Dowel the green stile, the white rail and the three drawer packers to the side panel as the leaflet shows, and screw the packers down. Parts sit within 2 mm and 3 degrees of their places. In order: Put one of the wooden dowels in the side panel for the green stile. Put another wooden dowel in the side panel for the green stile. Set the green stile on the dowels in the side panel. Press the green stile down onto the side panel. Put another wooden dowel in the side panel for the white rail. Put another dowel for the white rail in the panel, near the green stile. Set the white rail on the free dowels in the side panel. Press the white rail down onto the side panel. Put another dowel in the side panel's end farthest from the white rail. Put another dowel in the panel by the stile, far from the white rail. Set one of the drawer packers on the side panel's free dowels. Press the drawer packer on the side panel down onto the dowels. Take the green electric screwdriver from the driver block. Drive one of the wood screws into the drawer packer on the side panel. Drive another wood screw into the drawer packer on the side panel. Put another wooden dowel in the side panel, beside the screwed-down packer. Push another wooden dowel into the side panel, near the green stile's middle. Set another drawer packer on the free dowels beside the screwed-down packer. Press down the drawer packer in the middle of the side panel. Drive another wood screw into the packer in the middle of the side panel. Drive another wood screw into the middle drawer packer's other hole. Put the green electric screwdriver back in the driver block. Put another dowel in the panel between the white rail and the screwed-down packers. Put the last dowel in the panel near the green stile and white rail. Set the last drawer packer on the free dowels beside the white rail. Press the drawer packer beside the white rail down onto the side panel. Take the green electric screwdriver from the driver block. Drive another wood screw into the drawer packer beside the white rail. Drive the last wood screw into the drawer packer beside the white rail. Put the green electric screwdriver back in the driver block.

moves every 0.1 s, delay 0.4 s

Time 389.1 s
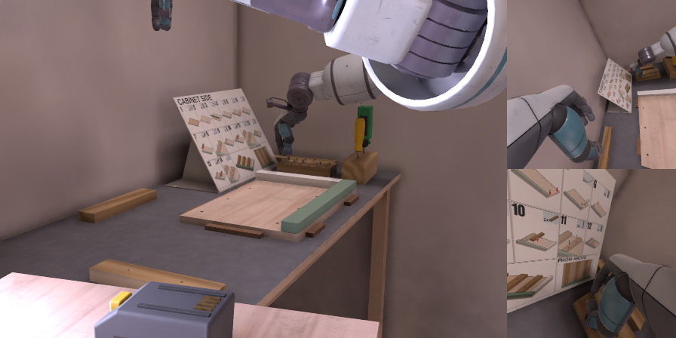C512 R527589707500600501480499598005t524540633i526577636m509554593e633509628 L452488578500600500520500402046t521475653i529409654m506408655e448460442

hold
hold
Rt500501500i500498500
R500501501t500505500i500495500
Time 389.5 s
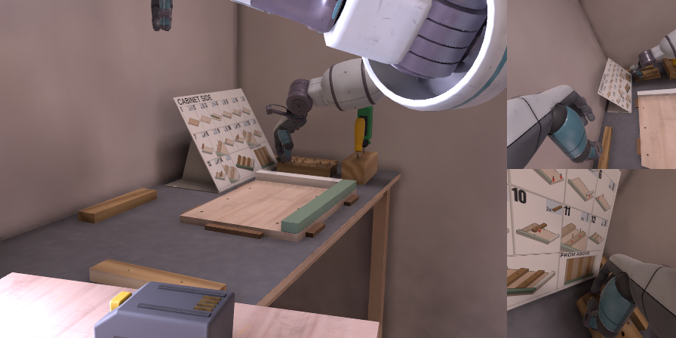C512 R527594707500600501480499598005t524540633i526577636m509554593e632511628 L452488578500600500520500402046t521475653i529409654m506408655e448460442

Ri501495500
Rt500504500i501495500
Rt500503500i501495500
Rt500503500i500495500
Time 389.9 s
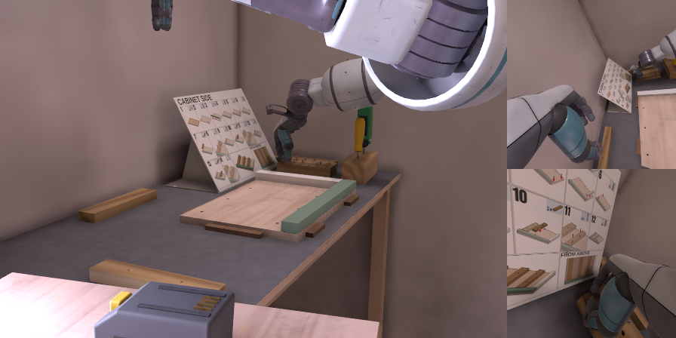C512 R527594707500600501480499598004t524540633i526576636m509554593e633511628 L452488578500600500520500402046t521475653i529409654m506408655e448460442

Rt500503500i500495500
Rt500500499i500499499m500500499
Rt501502498i501497497m500500497
Rm500499496
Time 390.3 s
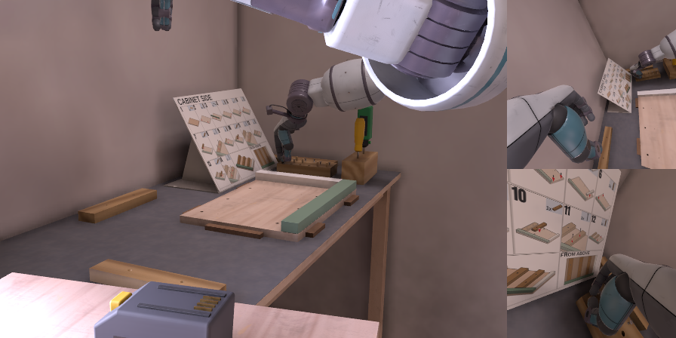C512 R527594707500600501480499598000t524546633i528569636m509554593e632511628 L452488578500600500520500402046t521475653i529409654m506408655e448460442

Rt501504499i501497499m500500496
Rm500500496
Rm500500496
Rm500500496
